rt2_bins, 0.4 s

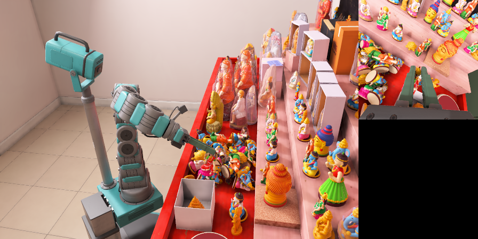R 173 -496 230, 67 -54 -52, -42 -84 33, 13. Camera -332 -1190 851, 43 76 -50, 85 -53 -7

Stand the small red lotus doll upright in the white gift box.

0 91 113 114 132 115 127 227
